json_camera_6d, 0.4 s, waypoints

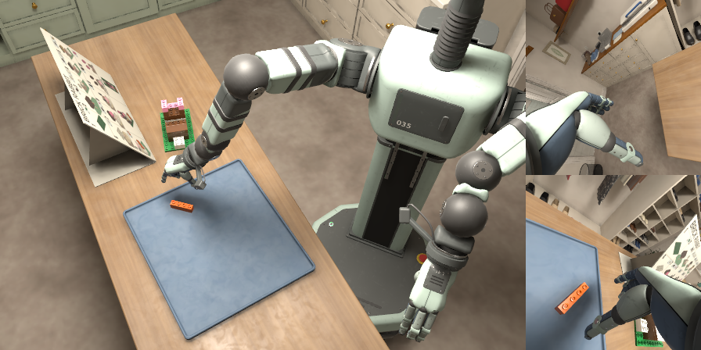R -228 23 1446, 1 57 82, -97 -18 14, 58, tips 12 -8 104, 13 87 104, 5 37 63, -8 34 55. L 265 232 927, 0 57 82, 41 -75 52, 81, tips 13 10 103, 18 -89 104, 3 -89 105, -11 -90 102. Base. Camera 1280, 0 -58 -82
{"right": {"position": [-0.228, 0.023, 1.446], "rotation": [-0.229, 0.798, -0.557, -0.973, -0.181, 0.140], "gripper": 0.058, "thumb": [0.012, -0.008, 0.104], "index": [0.013, 0.087, 0.104], "middle": [0.005, 0.037, 0.063], "ring": [-0.008, 0.034, 0.055]}, "left": {"position": [0.265, 0.232, 0.927], "rotation": [-0.912, -0.337, 0.233, 0.409, -0.747, 0.524], "gripper": 0.081, "thumb": [0.013, 0.010, 0.103], "index": [0.018, -0.089, 0.104], "middle": [0.003, -0.089, 0.105], "ring": [-0.011, -0.090, 0.102]}, "base": [0.000, 0.000, 0.000]}

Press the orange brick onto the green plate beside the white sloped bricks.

{"right": {"position": [-0.226, 0.065, 1.451], "rotation": [-0.278, 0.789, -0.548, -0.961, -0.228, 0.159], "gripper": 0.058, "thumb": [0.012, -0.008, 0.104], "index": [0.013, 0.087, 0.105], "middle": [0.005, 0.036, 0.063], "ring": [-0.008, 0.034, 0.055]}, "left": {"position": [0.265, 0.231, 0.927], "rotation": [-0.912, -0.337, 0.233, 0.409, -0.747, 0.524], "gripper": 0.081, "thumb": [0.013, 0.010, 0.103], "index": [0.018, -0.089, 0.104], "middle": [0.003, -0.089, 0.105], "ring": [-0.011, -0.090, 0.102]}, "base": [0.000, 0.000, 0.000]}
